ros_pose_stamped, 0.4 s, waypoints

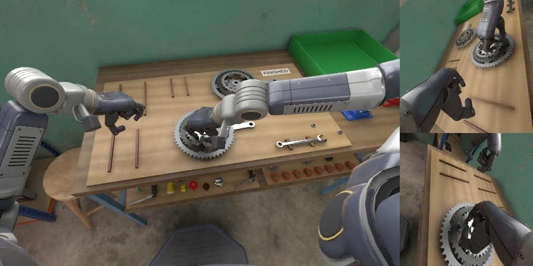R 406 -62 46, -1 -3 -100, 58 82 -3, 12, tips 17 28 106, 17 66 108, 6 43 71, -10 41 62, -21 39 56. L 451 144 100, 0 0 -100, -64 77 0, 19, tips 17 -23 106, 17 -71 108, 6 -44 74, -10 -40 66, -21 -39 60. Base. Camera 104 -10 536, 55 -8 -83, -15 -99 0
right_pose: {position: {x: 0.4058, y: -0.0615, z: 0.0458}, orientation: {x: 0.303, y: 0.953, z: -0.016, w: 0.002}}
right_gripper: {position: 0.0120}
right_thumb: {thumb_x: 0.0174, thumb_y: 0.0277, thumb_z: 0.1064}
right_index: {index_x: 0.0174, index_y: 0.0660, index_z: 0.1079}
right_middle: {middle_x: 0.0064, middle_y: 0.0433, middle_z: 0.0712}
right_ring: {ring_x: -0.0101, ring_y: 0.0407, ring_z: 0.0618}
right_little: {little_x: -0.0214, little_y: 0.0393, little_z: 0.0564}
left_pose: {position: {x: 0.4510, y: 0.1443, z: 0.1005}, orientation: {x: -0.339, y: 0.941, z: 0.000, w: 0.000}}
left_gripper: {position: 0.0192}
left_thumb: {thumb_x: 0.0169, thumb_y: -0.0233, thumb_z: 0.1062}
left_index: {index_x: 0.0167, index_y: -0.0711, index_z: 0.1082}
left_middle: {middle_x: 0.0063, middle_y: -0.0439, middle_z: 0.0743}
left_ring: {ring_x: -0.0099, ring_y: -0.0403, ring_z: 0.0657}
left_little: {little_x: -0.0210, little_y: -0.0392, little_z: 0.0598}
base: {forward: 0.0000, left: 0.0000, turn_left: 0.000}

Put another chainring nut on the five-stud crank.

right_pose: {position: {x: 0.4058, y: -0.0616, z: 0.0516}, orientation: {x: 0.303, y: 0.953, z: -0.016, w: 0.002}}
right_gripper: {position: 0.0122}
right_thumb: {thumb_x: 0.0174, thumb_y: 0.0276, thumb_z: 0.1064}
right_index: {index_x: 0.0174, index_y: 0.0666, index_z: 0.1079}
right_middle: {middle_x: 0.0064, middle_y: 0.0433, middle_z: 0.0739}
right_ring: {ring_x: -0.0101, ring_y: 0.0406, ring_z: 0.0652}
right_little: {little_x: -0.0210, little_y: 0.0389, little_z: 0.0589}
left_pose: {position: {x: 0.4512, y: 0.1442, z: 0.1004}, orientation: {x: -0.339, y: 0.941, z: 0.001, w: 0.000}}
left_gripper: {position: 0.0193}
left_index: {index_x: 0.0166, index_y: -0.0711, index_z: 0.1081}
left_middle: {middle_x: 0.0063, middle_y: -0.0439, middle_z: 0.0737}
left_ring: {ring_x: -0.0099, ring_y: -0.0402, ring_z: 0.0655}
left_little: {little_x: -0.0215, little_y: -0.0395, little_z: 0.0592}
base: {forward: -0.0001, left: -0.0001, turn_left: 0.000}
